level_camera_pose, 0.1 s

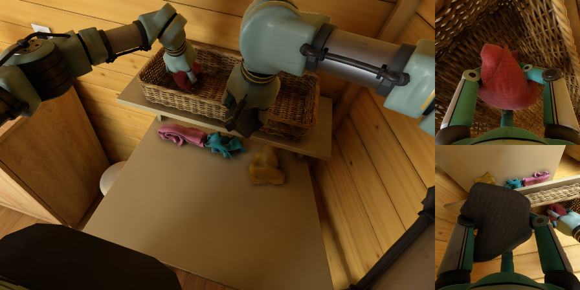R 89 383 404, 3 92 39, -55 -30 78, 16, tips 0 -21 146, 13 7 147, -12 6 147. L -61 515 686, 14 88 45, 39 -47 79, 25, tips 0 25 146, 15 -8 146, -17 -10 146. Base. Camera 874, 6 79 61, 100 -7 0
R522596351503592539445470578016t500500500i500500500m500500500 L485629421514588545539453579025t500500500i500500500m500500500 B500500500

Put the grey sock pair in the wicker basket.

R522596351503592539445470578013t500501500i497499499m502500499 L484629421514588545539453579023i499500500m501500500
